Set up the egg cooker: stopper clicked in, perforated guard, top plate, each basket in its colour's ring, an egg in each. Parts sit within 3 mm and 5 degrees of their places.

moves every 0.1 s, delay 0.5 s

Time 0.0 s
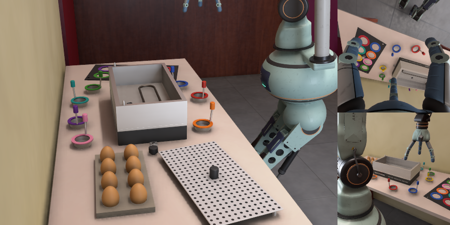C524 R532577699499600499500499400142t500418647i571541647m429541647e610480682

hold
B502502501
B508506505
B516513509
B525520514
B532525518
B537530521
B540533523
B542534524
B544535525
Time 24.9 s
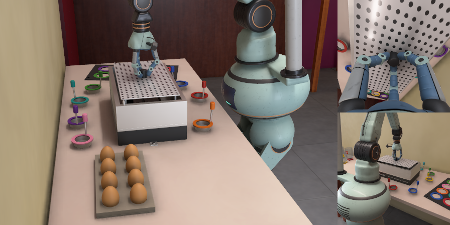C524 R474620605500600499400500499018t500482646i515509646m486508645e529493625

R500509500
R500506500
R500503500
hold
hold
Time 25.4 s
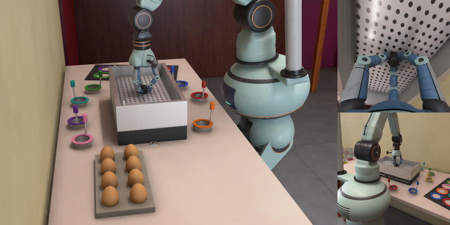C524 R474634605500600499400500499018t500482646i515509646m486508645e520499622

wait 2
Rt500509496i488493494m511494495
Rt500499500i499500500m501500500
R500500500t500498500i502501500m498501500
R500499500t500496500i503502500m497502500
R500493500t500493500i506503500m493504500
R500484500t500493500i506503500m493504500
R500470501t500496500
R499460505
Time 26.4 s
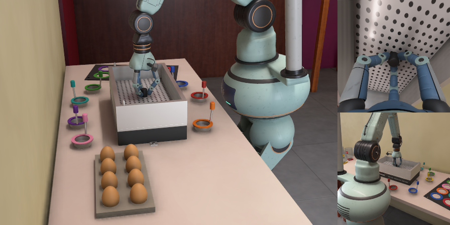C524 R474635606500600499400500499021t500481646i516510646m485509646e520500622

R497461520m499501501
R494469535t500500501
R492479547
R491490552
R491496554501499499500
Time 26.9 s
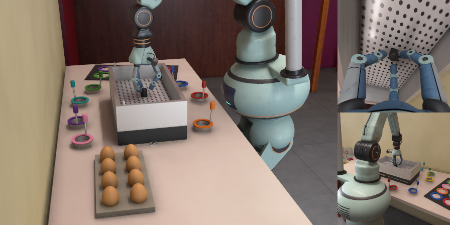C524 R474625606500600499400500499037t500473646i522513646m478513646e527494625

R491500553
R491503555
R491505555
R491507554
R491509554
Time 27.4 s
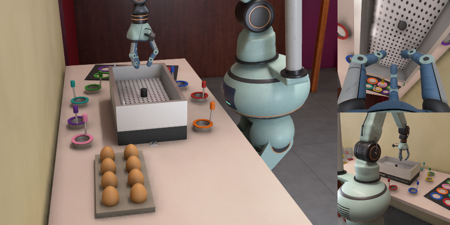C524 R470613628500600498400500499038t500473647i523514646m477514647e533490635

R491511554
R491511554
R491512552
R491514554
R491515554
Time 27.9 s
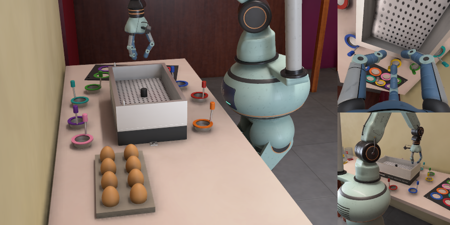C524 R466615658500600499400500498038t500473647i523514646m477514647e527494646

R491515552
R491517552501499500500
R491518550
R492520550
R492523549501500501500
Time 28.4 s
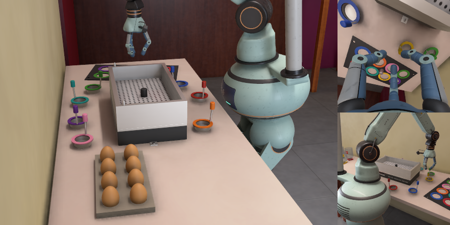C524 R461622688500600499400500498038t500473647i523514646m477514647e518502660

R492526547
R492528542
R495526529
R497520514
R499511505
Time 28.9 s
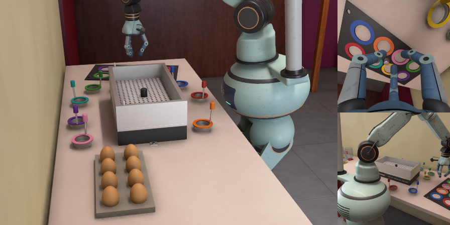C524 R457631716501600499400501497038t500473647i523514646m477514647e511517677

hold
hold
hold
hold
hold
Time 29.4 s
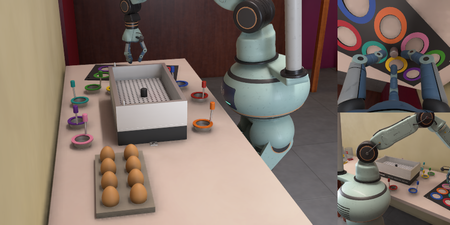C524 R455644732500600500400500497038t500473647i523514646m477514647e507530687

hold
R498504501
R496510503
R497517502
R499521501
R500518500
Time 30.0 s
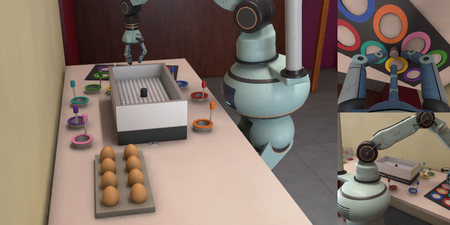C524 R455644733500600500400500497038t500473647i523514646m477514647e507530686

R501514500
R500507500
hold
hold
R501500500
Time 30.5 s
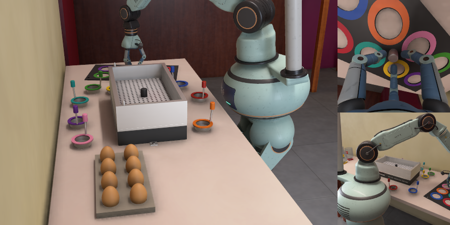C524 R454653733500600500400500497038t500473647i523514646m477514647e505536688

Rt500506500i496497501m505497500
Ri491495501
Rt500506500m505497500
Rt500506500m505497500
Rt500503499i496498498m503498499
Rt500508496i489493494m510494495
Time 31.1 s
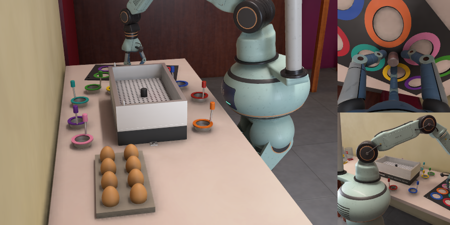C524 R454655733500600500400500497037t500473647i523514646m477514647e505537689

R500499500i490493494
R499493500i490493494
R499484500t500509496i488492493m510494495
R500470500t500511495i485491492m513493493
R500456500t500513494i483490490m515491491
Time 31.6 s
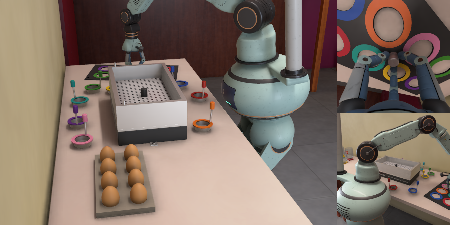C524 R454655733500600500400500497022t500481647i516510647m484510647e505537689

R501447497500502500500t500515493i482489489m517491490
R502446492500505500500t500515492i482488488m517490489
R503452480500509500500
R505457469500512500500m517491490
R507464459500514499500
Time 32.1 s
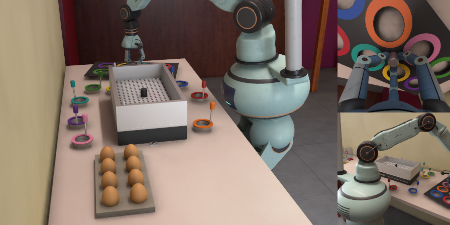C524 R454646733500600500400500497019t500481646i514509646m485509646e507530687

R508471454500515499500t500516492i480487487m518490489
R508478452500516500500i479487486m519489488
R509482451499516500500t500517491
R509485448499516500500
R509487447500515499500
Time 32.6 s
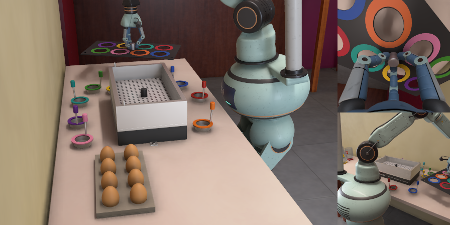C524 R455621723499600500401499512018t500482646i514509646m485509645e515511674

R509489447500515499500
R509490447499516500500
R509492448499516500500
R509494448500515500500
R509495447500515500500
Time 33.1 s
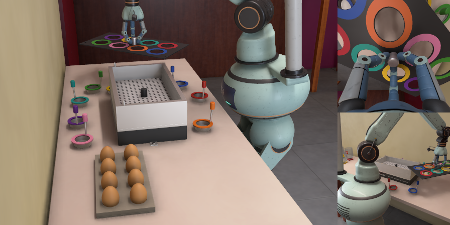C524 R460611696500600501409499541018t500482646i514509646m485509645e523498658

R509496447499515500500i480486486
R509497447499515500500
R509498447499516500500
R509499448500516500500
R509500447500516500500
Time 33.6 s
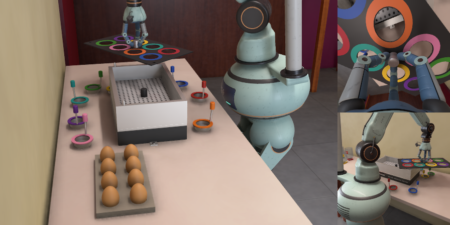C524 R464607666500600501425499566018t500482646i514509646m485509645e531491645

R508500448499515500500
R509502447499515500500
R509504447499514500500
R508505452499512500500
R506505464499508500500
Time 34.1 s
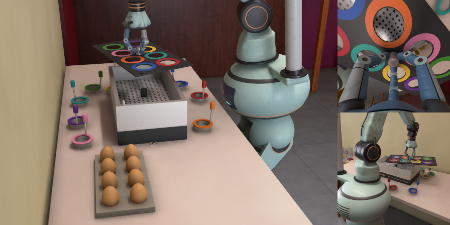C524 R469607637500600501447499585018t500482646i514509646m485509645e536488636

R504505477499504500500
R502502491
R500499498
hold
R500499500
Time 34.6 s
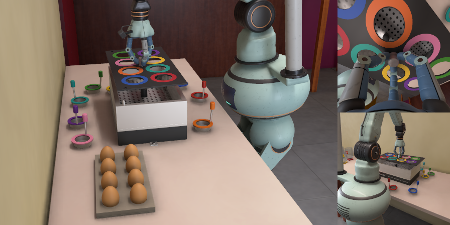C524 R474609609500600501470499595018t500482646i514509646m485509645e536489628

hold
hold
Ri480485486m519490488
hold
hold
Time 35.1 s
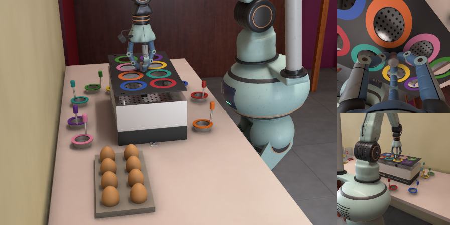C524 R474610605500600500472500596018t500482646i514509646m485509645e535490627

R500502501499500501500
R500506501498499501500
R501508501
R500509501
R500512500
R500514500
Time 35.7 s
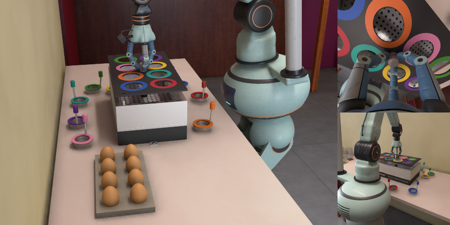C524 R474611605500600500472500596018t500482646i514508646m486509645e535490627

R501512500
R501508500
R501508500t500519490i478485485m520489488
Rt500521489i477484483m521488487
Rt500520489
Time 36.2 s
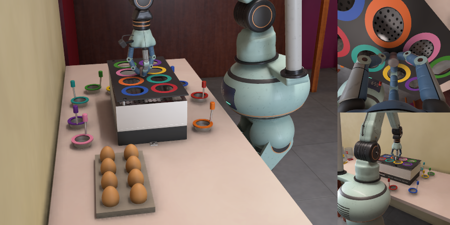C524 R474617606499600498471502596018t500482646i514508646m486509645e531492626

hold
hold
R500501500t500510495i488491493m511494494
R500500500t500500501i499500500m501500500
Rt500498500i502501500m498501500
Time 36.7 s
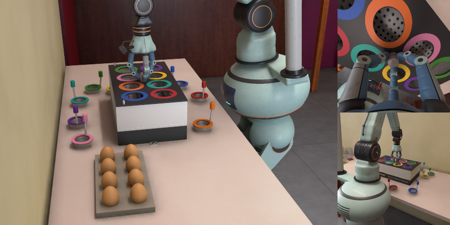C524 R474620606499600498471502596018t500482646i514508646m486509645e529493625

R500498500t500496500i503502500m497502500
R500493500
R500485501i502501500m498501500
R498473502500498500500t500499500i503502500m498501500
R494464504501495500500t500499500i503502500m497501501
R484466509501490500500t500499500i503501500m497501501
R473473514501485500500
R465483517502482500500t500499501
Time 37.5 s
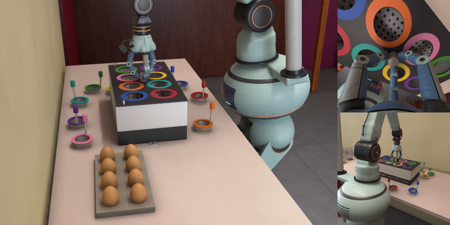C524 R474618606499600498471502596026t500477646i517510646m483511645e532491626

R463493518502482500500
R462499518501482501500
R461503519501482501500
R462506519501483501500
R463508518501483501500
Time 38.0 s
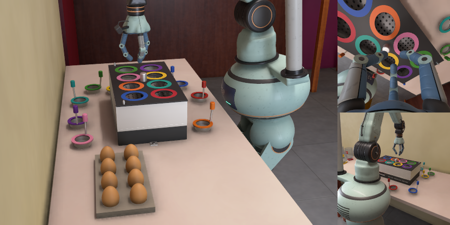C524 R466602611499600499454500589032t500476646i521512646m479512646e534490629

R464510518502482502500
R464511518502482502500
R464513517501483502500
R464515517500483502500
R465517517501482502500
